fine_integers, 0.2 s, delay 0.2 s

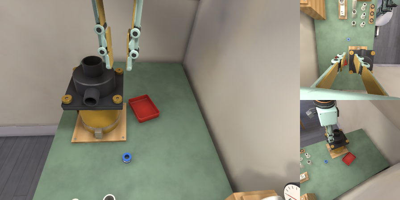R 620 -567 357, 0 0 -100, 12 99 0, 36. Camera 250 -584 581, 70 -13 -70, -10 -99 9
61966,-56661,35715,1922,31344,13,3619

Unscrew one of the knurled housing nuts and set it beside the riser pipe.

63052,-55690,26472,1787,31190,368,3619
